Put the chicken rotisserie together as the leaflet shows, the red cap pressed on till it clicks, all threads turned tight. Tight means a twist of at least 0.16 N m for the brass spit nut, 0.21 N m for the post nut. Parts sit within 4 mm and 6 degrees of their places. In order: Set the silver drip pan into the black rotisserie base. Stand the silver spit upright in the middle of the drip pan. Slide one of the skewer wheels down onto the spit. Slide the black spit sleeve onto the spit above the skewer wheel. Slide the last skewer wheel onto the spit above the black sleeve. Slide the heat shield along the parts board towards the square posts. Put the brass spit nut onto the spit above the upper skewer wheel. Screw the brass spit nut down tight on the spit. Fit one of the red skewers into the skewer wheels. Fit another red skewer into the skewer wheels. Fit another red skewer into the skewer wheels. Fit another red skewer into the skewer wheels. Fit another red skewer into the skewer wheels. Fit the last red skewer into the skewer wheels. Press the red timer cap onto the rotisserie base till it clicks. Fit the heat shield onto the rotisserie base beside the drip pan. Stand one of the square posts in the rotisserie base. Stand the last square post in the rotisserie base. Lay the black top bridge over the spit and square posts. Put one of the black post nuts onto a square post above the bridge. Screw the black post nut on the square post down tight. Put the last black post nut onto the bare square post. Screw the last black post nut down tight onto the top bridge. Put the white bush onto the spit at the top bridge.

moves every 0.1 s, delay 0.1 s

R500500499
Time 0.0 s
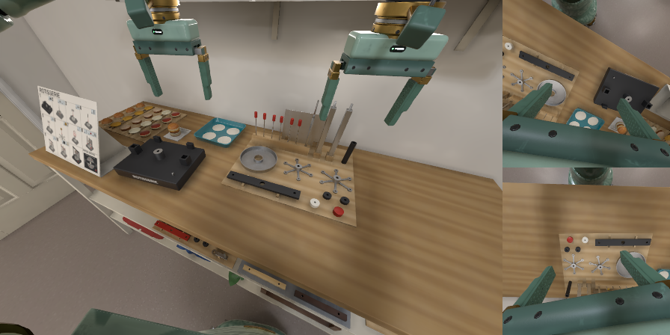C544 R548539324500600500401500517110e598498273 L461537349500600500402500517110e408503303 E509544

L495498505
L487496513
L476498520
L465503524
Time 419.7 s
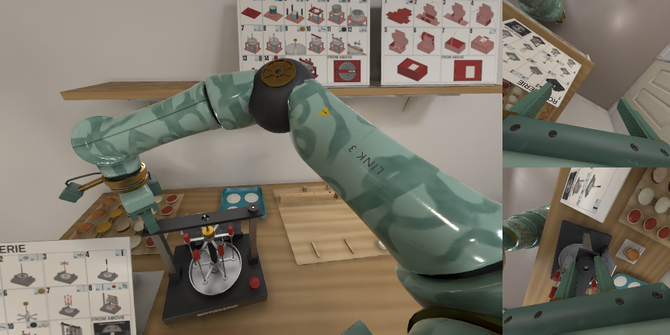C533 R438585316500600500434500575027e509511312 L318550265500600500409500459110e368522220 E475534

hold
R500500499500500500513
hold
hold
R501499500
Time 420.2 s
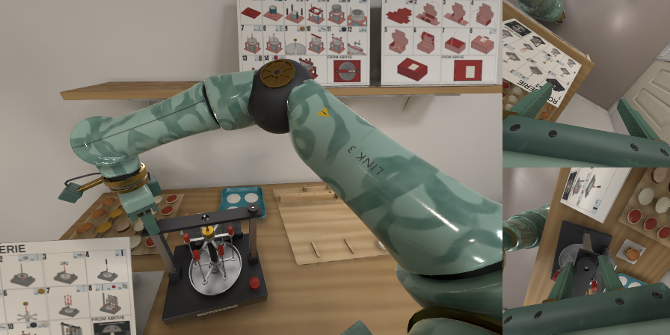C533 R438585316500600500434500575040e508511311 L318550265500600500409500459110e368522220 E475534

R501499500500493500500
R501499500500481500500
R501500500500468500500
R501500500500456500500
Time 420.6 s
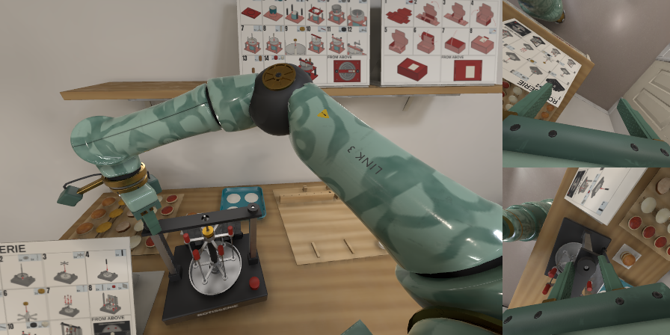C533 R438585316500600500421500561040e509512312 L318550265500600500409500459110e368522220 E475534

R500500500500450500500e501514508
R500500500500449500500
R500500500500449500500
R500500500500449500500
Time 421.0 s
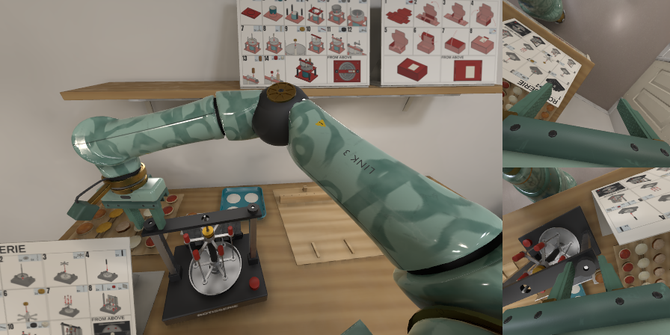C533 R438585316500600500400500493040e510518316 L318550265500600500409500459110e367522220 E475534

R500499500501448500500
R501500500501448500500
R501500499500449500500
R500500499500449500500
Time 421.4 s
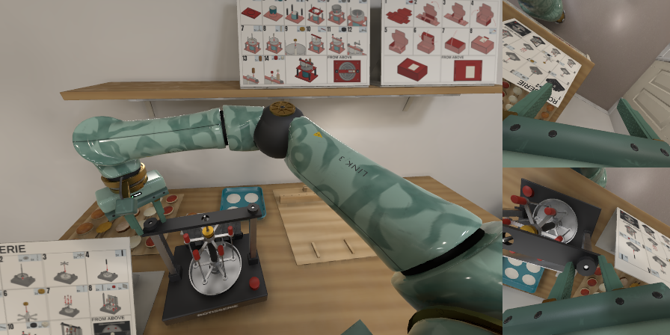C533 R438585316500600500434500425040e511526319 L318550265500600500409500459110e367522220 E475534

R500500500500449500500
R500500500500448500500
R500500499500448500500
R501500499500449500500
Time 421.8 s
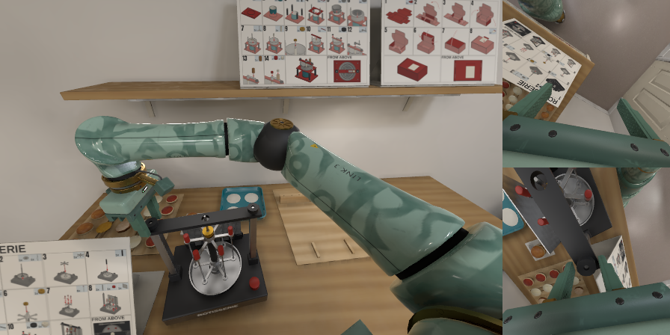C533 R438585316499600500505500400040e511533321 L318550265500600500409500459110e368522220 E475534

R501500499501449500500
R500499500501449500500
R500500499500448500500
R501500499500448500500
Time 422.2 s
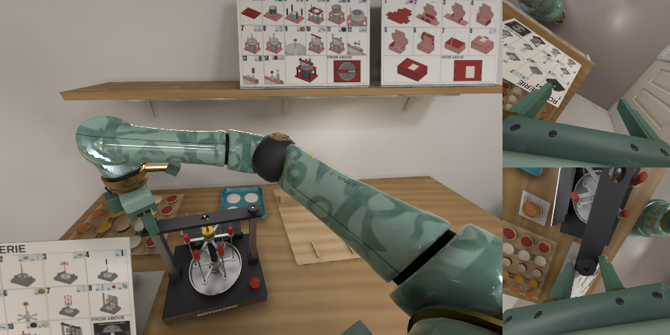C533 R438585316499600500572500431040e510540321 L318550265500600500409500459110e367522220 E475534

R501500499500453500500
R500499499500461500500
R500500499500474500500
R501500500501489500500
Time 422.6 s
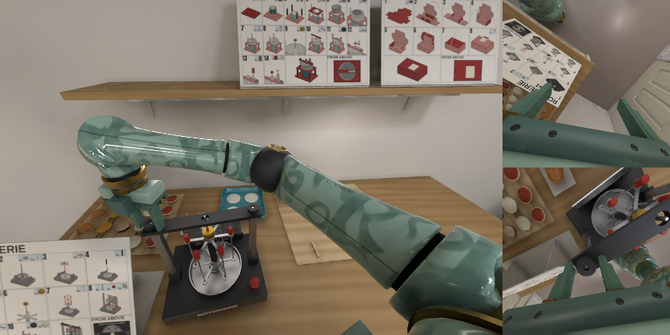C533 R438585316499600499599500488040e509546320 L318550265500600500409500459110e367522220 E475534

R501500500
R501499500500500500500
hold
hold
R500500500500501500460
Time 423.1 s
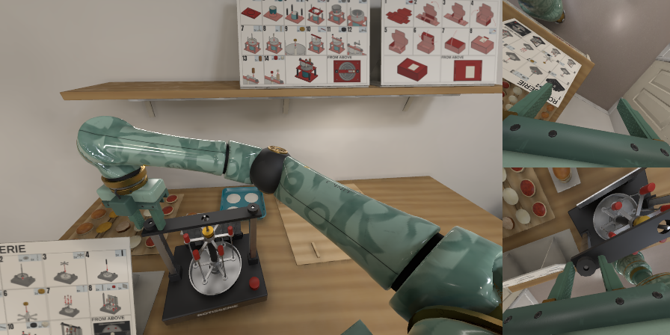C533 R438585316500600500600500494040e509546320 L318550265500600500409500459110e367522220 E475534

hold
hold
hold
R501499499500507500500
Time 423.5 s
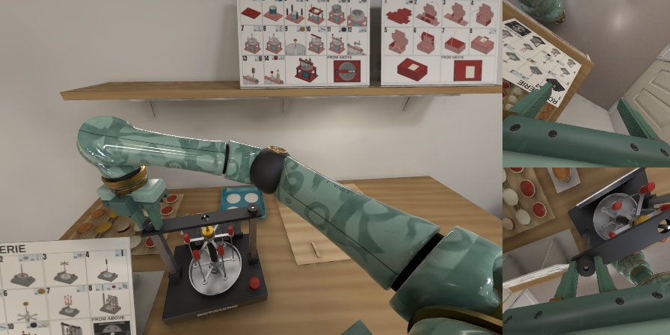C533 R438585316500600500600500493027e509546320 L318550265500600500409500459110e367522220 E475534

R501499499500519500500
R500499500500533500500e502493501
R500499500500544500500
R500499500500550500500
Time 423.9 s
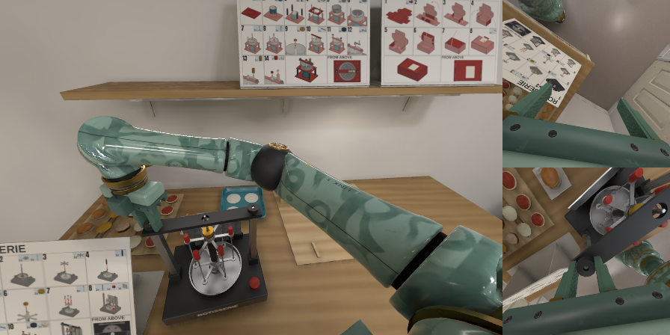C533 R438585316500600500594500467027e509544320 L318550265500600500409500459110e367522220 E475534

R500499500500552500500
R500499500500553500500
R501499500500553500500
R501499500500553500500
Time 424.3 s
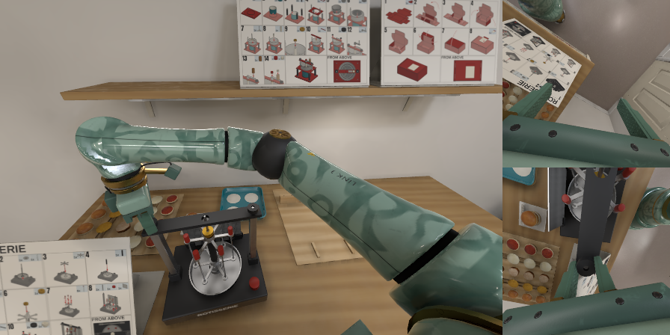C533 R438585316500600500545500411027e510537321 L318550265500600500409500459110e367522220 E475534

R501499501500552500500
R501499500500552500500
R501499500500553500500
R501499500500553500500
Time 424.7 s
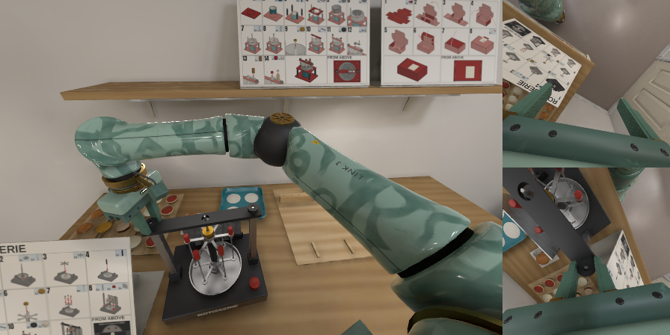C533 R438585316500600500469500405027e511530320 L318550265500600500409500459110e367522220 E475534

R501499500500553500500
R501499500500548500500
R501499500500540500500
R501499500500532500500
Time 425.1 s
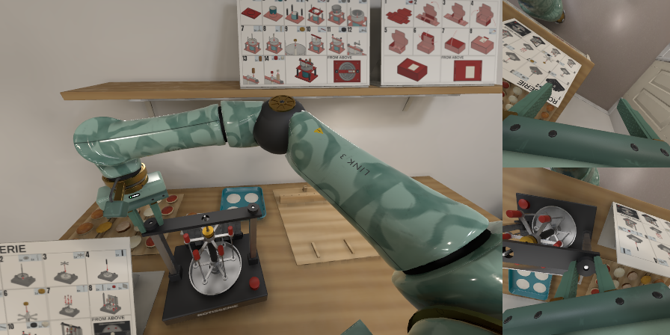C533 R438585316500600500412500453027e510522318 L318550265500600500409500459110e368522220 E475534

R501500500500527500500
R501500500500522500500
R501499500500518500500
R501499500500513500500
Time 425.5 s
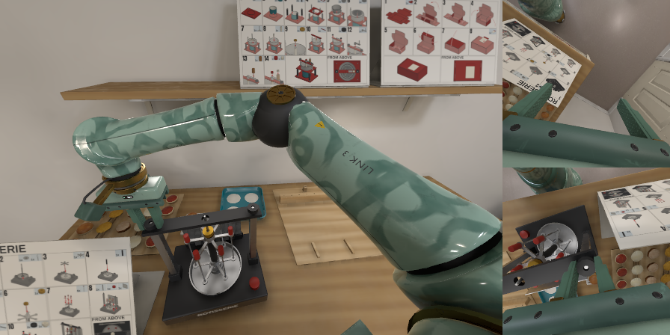C533 R438585316500600500400500491027e510519316 L318550265500600500409500459110e368522220 E475534

hold
hold
R501499500501500500500
R501499500501499500513
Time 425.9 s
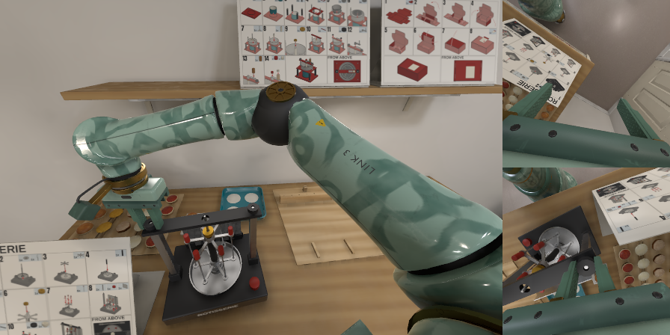C533 R438585316500600500400500501027e510518316 L318550265500600500409500459110e368522220 E475534

hold
hold
hold
R500498499
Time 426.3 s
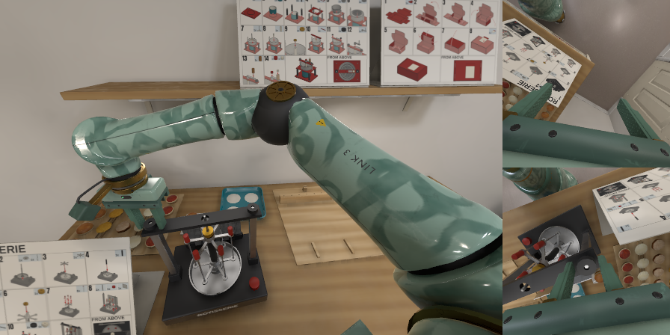C533 R438585316500600500400500500040e510518316 L318550265500600500409500459110e367522220 E475534

R500489499
R502479500
R508478507
R516483516500501500500
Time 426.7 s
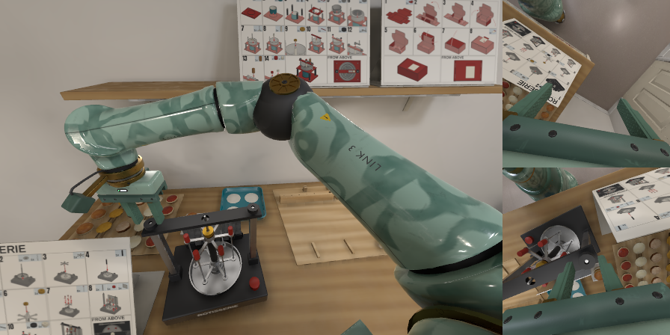C533 R439579317500600501400500500040e510516315 L318550265500600500409500459110e368522220 E475534

R528489525500505500500
R539494531501509500500
R545499531502513500500
R548503528502516500500
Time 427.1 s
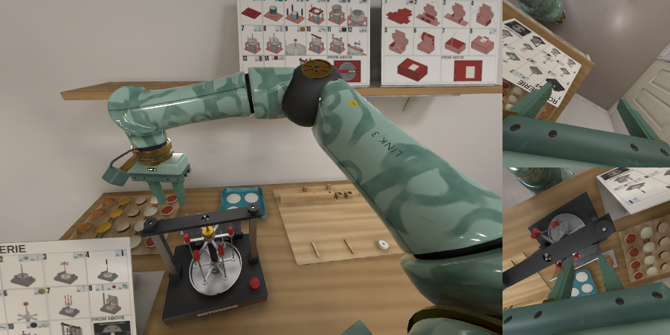C533 R452575328500600502400500510040e522512320 L318550265500600500409500459110e368522220 E475534

R550506526502517499500
R550508523502516499500
R551510521502516499500
R552512520502517499500
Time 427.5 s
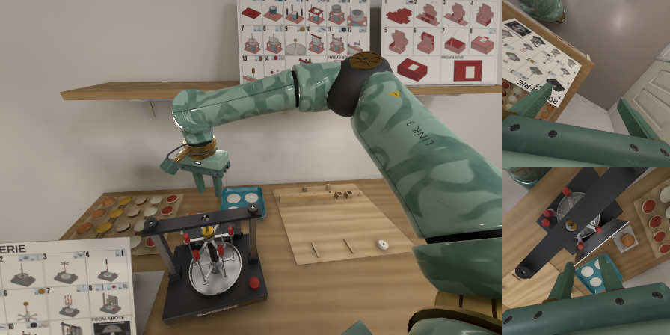C533 R473578338501600505406499534040e541509325 L318550265500600500409500459110e368522220 E475534

R552513518501517498500
R552514517501516498512
R551516515502516498500
R551517514502516498500
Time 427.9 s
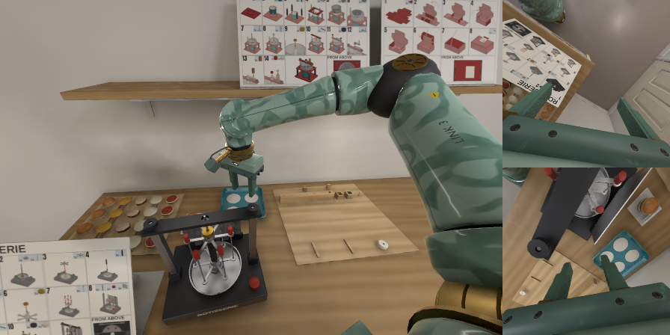C533 R495585346504600506417500556052e559510325 L318550265500600500409500459110e367522220 E475534

R552517513502516498500
R552517512501516498500
R552518511501516498500e538515493
R552519510502517498500e539523493
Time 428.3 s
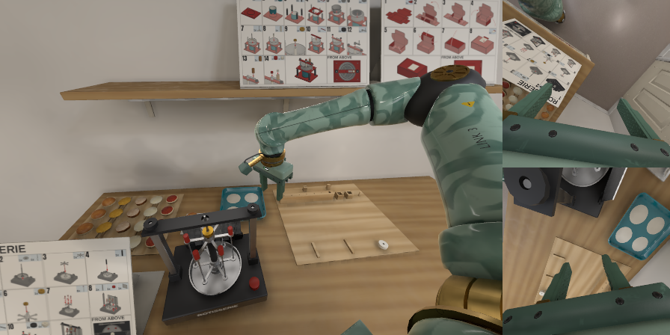C533 R518592352508599507433500574052e576514323 L318550265500600500409500459110e367522220 E475534

R552520509502517498500e538525491
R552520508501516498500e537526488
R552520507501516497500e536530486
R552520507501516497500e531527485
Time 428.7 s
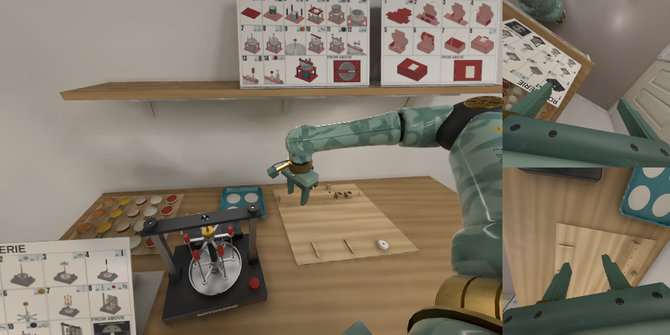C533 R540601355512599507453500588052e593524319 L318550265500600500409500459110e367522220 E475534

R552521506501516497500e528523483
R552522504501516498500e527523481
R551522503501517498500
R551522502501517497500
